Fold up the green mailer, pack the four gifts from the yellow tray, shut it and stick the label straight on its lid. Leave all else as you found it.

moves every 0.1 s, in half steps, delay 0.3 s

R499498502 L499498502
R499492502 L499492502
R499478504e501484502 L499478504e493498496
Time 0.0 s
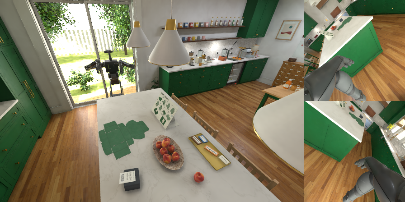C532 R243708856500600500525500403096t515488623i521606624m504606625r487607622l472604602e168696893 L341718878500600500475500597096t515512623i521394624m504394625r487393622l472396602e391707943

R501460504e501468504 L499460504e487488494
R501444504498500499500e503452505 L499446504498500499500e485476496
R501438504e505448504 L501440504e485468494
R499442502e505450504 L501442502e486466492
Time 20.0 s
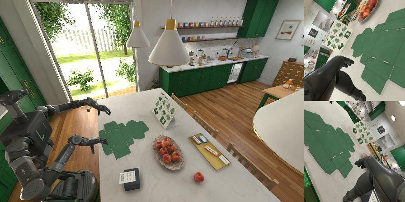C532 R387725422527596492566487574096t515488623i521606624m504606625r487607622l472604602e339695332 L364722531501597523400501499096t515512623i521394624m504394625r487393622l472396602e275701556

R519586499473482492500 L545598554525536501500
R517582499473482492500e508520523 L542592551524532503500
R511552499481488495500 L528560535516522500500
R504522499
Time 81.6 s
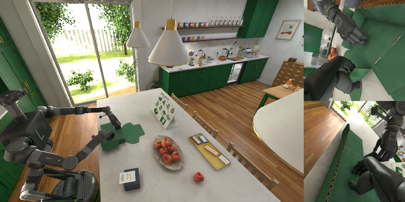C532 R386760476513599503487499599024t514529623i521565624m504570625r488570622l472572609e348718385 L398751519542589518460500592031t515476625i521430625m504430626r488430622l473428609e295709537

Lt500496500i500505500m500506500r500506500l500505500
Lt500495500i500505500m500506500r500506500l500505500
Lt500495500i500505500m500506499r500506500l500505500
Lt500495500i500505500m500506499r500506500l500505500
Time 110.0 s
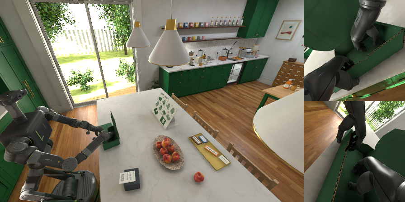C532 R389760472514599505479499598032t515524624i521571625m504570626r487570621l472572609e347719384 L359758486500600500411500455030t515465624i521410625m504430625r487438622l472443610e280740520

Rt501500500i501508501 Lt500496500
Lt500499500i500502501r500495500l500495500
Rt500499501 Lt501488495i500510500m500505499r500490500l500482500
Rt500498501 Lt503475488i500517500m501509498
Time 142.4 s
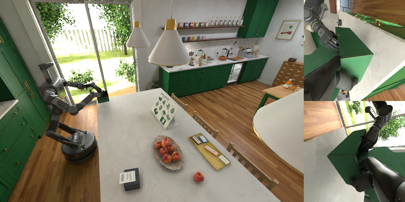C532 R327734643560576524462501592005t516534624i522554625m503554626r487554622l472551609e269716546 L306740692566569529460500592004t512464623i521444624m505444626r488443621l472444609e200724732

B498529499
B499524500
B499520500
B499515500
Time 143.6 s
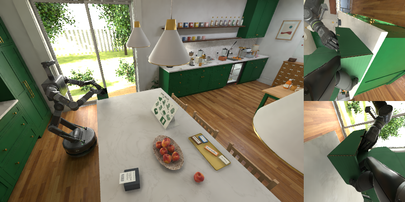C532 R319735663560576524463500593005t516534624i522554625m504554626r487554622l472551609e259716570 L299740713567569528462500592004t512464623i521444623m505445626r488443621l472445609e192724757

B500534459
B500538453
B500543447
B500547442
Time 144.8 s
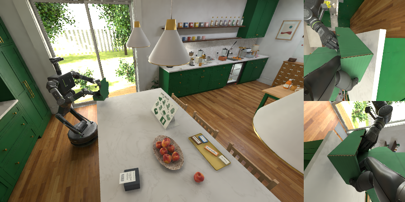C532 R305734649564576495508501600005t516534624i522554625m504554626r487554622l472551609e213716590 L310740703572569496506500600004t512464623i521444623m505445626r488443621l473445609e231724787

Rt502520493i499492497m500496499r502493496l503499499 B503571413
B503572412
B503571413
B503570414
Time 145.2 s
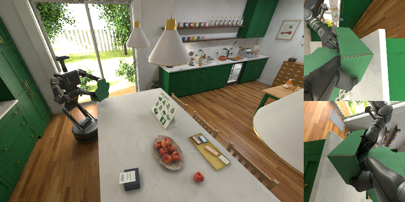C532 R296734644561576479532500595005t516534624i522554625m504554626r487554622l472551609e192716609 L313740695569569478530500595004t512464623i521444623m505445626r488443621l473445609e257724796

Rr501494497l501500500 B503569415
Lt503481493m500513493l501501499 B502567418
B502565421
R498498499501500498500 B502562424
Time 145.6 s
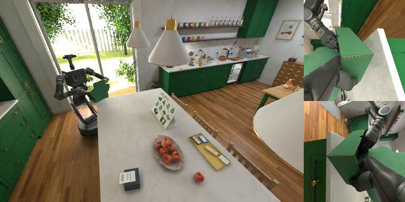C532 R285734642554576464555500584005t516535624i522554625m504554626r488554621l473551609e176716633 L315740687561569461553500585004t512464623i521444623m505445626r488443621l473445609e286724799

Ll501499500 B502558428
B502556431
B501553435
Li499504499l499499500 B501547442
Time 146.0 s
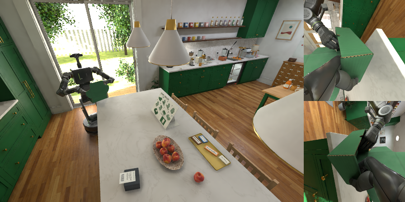C532 R276734642545576453572500570005t516535624i522554626m504555626r488555621l473552609e167716659 L315740679551569449571500570004t512464623i521444623m505445626r488444621l473445609e312724794

Lt503484495i500502500m500512494r499500500 B500542448
Lt503482493i500504499m500513493 B500538453
Lt503481493i500505498 B500533459
R496496501501502498500 Lr500501500 B500528465
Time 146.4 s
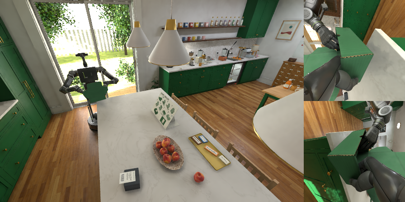C532 R269734643536576446583500555005t516535624i522554626m504555626r488555621l473552609e164716681 L314740673541569440583500556004t512464623i521444624m505445626r488444621l474444609e332724786

B500523472
Lt502484494i500503499m500512494 B500517480
Lt503482493 B500511487
Li499504498m500513493
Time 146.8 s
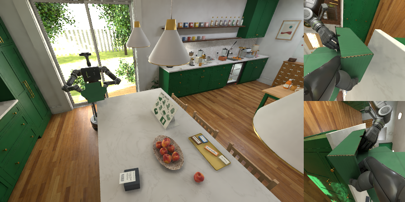C532 R264734645529576442589500545005t516535624i522554626m504555626r488555621l473552609e164716695 L312740669533569436589500546004t512464623i521444624m505445626r487443621l473443609e344724779

Lt503481493 B500502498
R496498501 Lr501502500 B500504500
B500508500
B500513501
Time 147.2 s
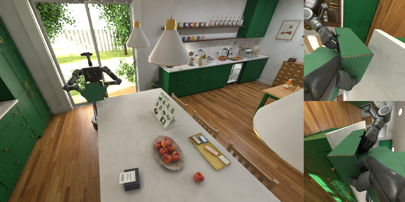C532 R263734645527576441591500542005t516535624i522554626m504555626r488555621l473552609e165716700 L312740668531569435590500543004t512464623i521444624m503445626r487443621l473443609e349724776

B500517500
B500521500
B500524500
B500528500
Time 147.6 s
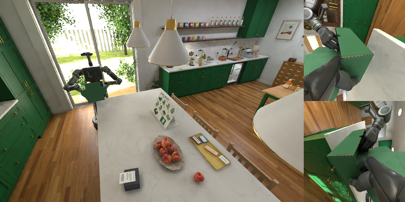C532 R265734646528576441591499542005t516535624i522554626m504555626r488555621l473552609e168716701 L314740669532569435590500543004t511464623i520444623m502445626r488444622l473443609e351724777

B500531499
B500535500
B500538500
Rr500495497 B500542500
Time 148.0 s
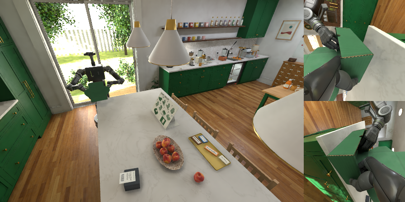C532 R275734650528576441591500542005t516535624i522554626m504555626r488555621l473552609e177716704 L324740673531569435590500543004t511464623i520444623m502445626r488444622l473443609e361724781

B500545499
B500548500
B500551500
B500554500
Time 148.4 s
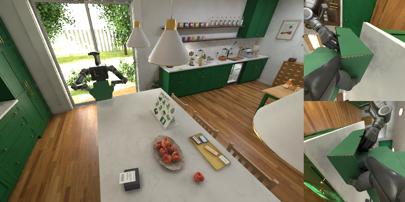C532 R291734656528576441591500542005t516535624i522554626m504555626r488555621l473552609e192716710 L340740679531569435590500543004t511464623i520444623m502445626r488444622l473443609e375724786

B500556500
B500558500
B500561499
B500564499
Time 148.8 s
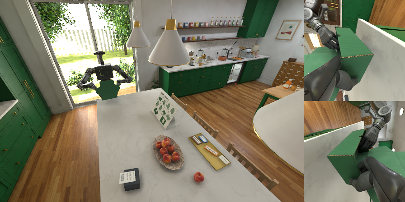C532 R311734663527576441591500542005t516535624i522554626m504555626r488555621l473552609e211716717 L360740686531569435590500543004t511464623i520444623m502445626r488444622l473443609e395724793

B500565500
B500567500
B500568500
B500569499
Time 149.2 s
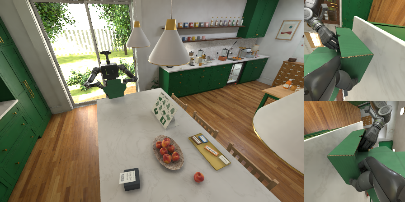C532 R335734672527576441591500542005t516535624i522554626m504555626r488555621l473552609e235716726 L384740695531569435590500543004t511464623i520444623m502445626r488444622l473443609e419724802

Rm501495497r501496498 B500570500
B500572500
Lt503481493i500504499r500503499 B500573500
B500573499
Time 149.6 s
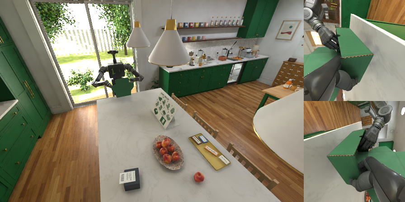C532 R362734682527576441591500542005t516535624i522554626m504555626r488555621l473552609e261716736 L411740705531569435590500543004t511464623i520444623m502445626r488444622l473443609e445724812

B500572499
B500573500
B500573500
B500573500
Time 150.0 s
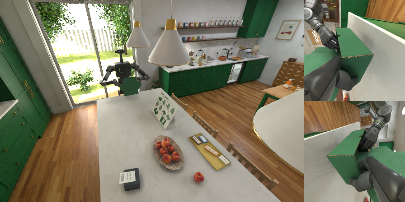C532 R390734692527576441591500541005t516535624i522554626m504555626r488555621l473552609e290716746 L439740715531569435590500543004t511464623i520444624m502445626r488444622l473443609e474724822

B500572499
B500570500
B500570500
B500568500
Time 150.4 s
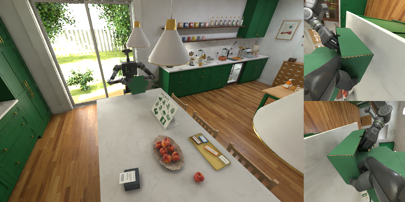C532 R419734703527576441591500541005t516535624i522554626m504555626r488555621l473552609e318716757 L468740725531569435590500543004t511464623i520444624m502445626r488444622l473443609e502724832

B500567499
B500566499
B500564500
B500560500
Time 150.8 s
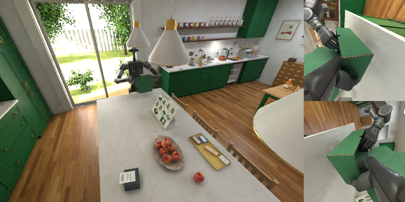C532 R446734713527576441591500541005t516535624i522554626m504555626r488555621l473552609e345716767 L495740735531569435590500543004t511464623i520444624m502445626r488444622l473443609e530724842

Rt503520492i499492497m500495498r500497498l501499499 B500559500
B500557499
B500555500
B500551500
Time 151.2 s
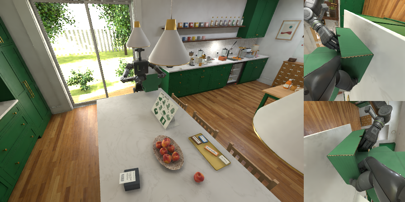C532 R471734722527576441591500541005t516535624i522554626m504555626r488555621l473552609e371716776 L520740744531569435590500543004t511464623i520444624m502445626r488444622l473443609e555724851

B500548500
B500545499
B500542500
B500539500
